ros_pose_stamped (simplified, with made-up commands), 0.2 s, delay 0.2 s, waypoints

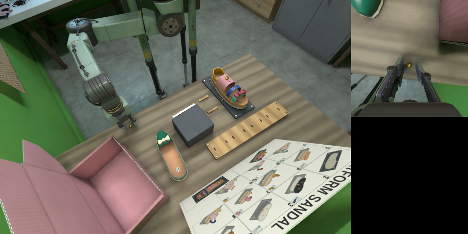R 583 -280 825, 0 0 -100, 40 -92 0, 30. Base. Camera 945 -100 1441, -48 2 -88, 24 96 -11
pose: {position: {x: 0.5825, y: -0.2798, z: 0.8245}, orientation: {x: -0.979, y: -0.204, z: 0.001, w: 0.001}}
gripper: {position: 0.0298}
base: {forward: 0.0000, left: 0.0000, turn_left: 0.000}

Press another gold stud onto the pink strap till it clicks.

pose: {position: {x: 0.5831, y: -0.2801, z: 0.8200}, orientation: {x: -0.979, y: -0.204, z: 0.000, w: -0.002}}
base: {forward: 0.0001, left: 0.0000, turn_left: 0.000}
